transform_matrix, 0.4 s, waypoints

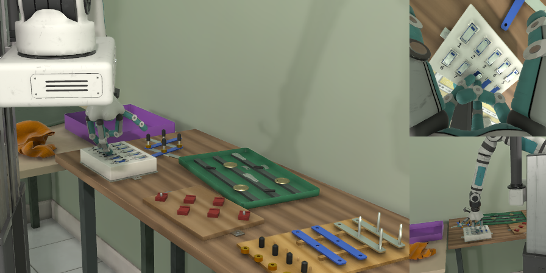R 142 508 66, 14 10 -99, 30 -95 -5, 95, tips 0 -126 122, 109 -35 132, -12 -17 94, -12 16 148, -13 -4 146. Camera 193 -1296 634, 11 95 -29, 99 -11 1
matrix: 0.945 0.297 0.139 0.142 0.285 -0.953 0.099 0.508 0.162 -0.054 -0.985 0.066; gripper: 0.095; thumb: 0.000 -0.126 0.122; index: 0.109 -0.035 0.132; middle: -0.012 -0.017 0.094; ring: -0.012 0.016 0.148; little: -0.013 -0.004 0.146

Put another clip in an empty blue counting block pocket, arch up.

matrix: 0.942 0.304 0.140 0.143 0.292 -0.951 0.102 0.509 0.164 -0.056 -0.985 0.066; gripper: 0.094; thumb: 0.000 -0.125 0.123; ring: -0.011 0.014 0.147; little: -0.013 -0.003 0.146
